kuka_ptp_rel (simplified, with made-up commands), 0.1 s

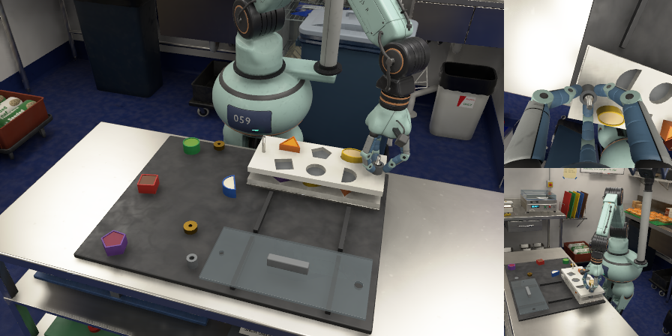R joints -48 36 90 -10 50 156, 388 401 92, 8 -3 -100, -20 -98 1, 23, tips 0 -19 146, 16 10 147, -18 10 146. Torso joints 314. Base. Camera 1255 361 711, -76 -23 -61, -29 96 0

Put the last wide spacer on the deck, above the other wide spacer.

PTP_REL {A1 0.01, A2 -0.25, A3 0.12, A4 0.05, A5 0.07, A6 -0.80}
GRIP(28.3)
SET_thumb({thumb_x 0.0, thumb_y -2.4, thumb_z 0.1})
SET_index({index_x 1.9, index_y 1.4, index_z 0.2})
SET_middle({middle_x -1.9, middle_y 0.9, middle_z 0.3})
